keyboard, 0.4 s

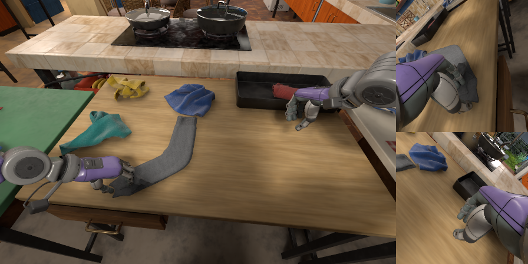R 277 352 350, 0 100 0, -20 0 98, 22, tips 15 28 124, 21 65 125, 4 65 125, -13 66 122. L -231 488 220, 5 100 2, -88 5 -48, 36, tips 15 -21 125, 21 -72 125, 4 -72 125, -13 -70 122. Base. Head 0 49. Camera 1305, 0 75 66, 100 0 0

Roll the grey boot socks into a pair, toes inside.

L> d2 f1 w1 x14 thumb 0 -6 0 index 0 7 1 middle 0 7 1 ring 0 9 0
